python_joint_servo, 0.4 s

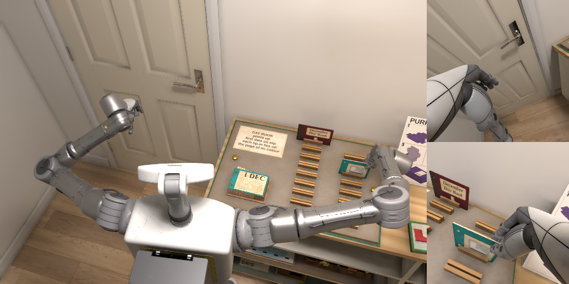R joints 53 97 -78 85 126 -27 -5, 578 -659 120, 4 27 -96, 99 -15 0, 0, tips 18 44 134, 25 58 135, 7 58 135, -11 58 132. L joints 39 68 -19 130 60 -94 55, 585 335 291, 0 0 -100, -100 0 0, 104, tips 9 10 133, 25 -112 135, 7 -113 135, -11 -113 131. Torso joints 716. Base. Camera -467 -243 1523, 61 14 -78, 15 -99 -6
right.servo_j([0.917, 1.689, -1.356, 1.476, 2.193, -0.470, -0.082])
right.gripper.move(0.000)
right.move_thumb(0.018, 0.044, 0.134)
right.move_index(0.025, 0.058, 0.135)
right.move_middle(0.007, 0.058, 0.135)
right.move_ring(-0.011, 0.058, 0.132)
left.servo_j([0.688, 1.193, -0.326, 2.277, 1.046, -1.640, 0.955])
left.gripper.move(0.104)
left.move_thumb(0.009, 0.010, 0.133)
left.move_index(0.025, -0.112, 0.135)
left.move_middle(0.007, -0.113, 0.135)
left.move_ring(-0.011, -0.113, 0.131)
torso.move(0.716)
base.move(0.000, 0.000, 0.000)

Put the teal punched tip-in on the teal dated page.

right.servo_j([0.927, 1.699, -1.355, 1.484, 2.183, -0.481, -0.069])
right.move_thumb(0.019, 0.064, 0.126)
right.move_index(0.023, 0.046, 0.130)
right.move_middle(0.006, 0.052, 0.133)
right.move_ring(-0.011, 0.057, 0.130)
left.servo_j([0.687, 1.194, -0.325, 2.277, 1.046, -1.640, 0.955])
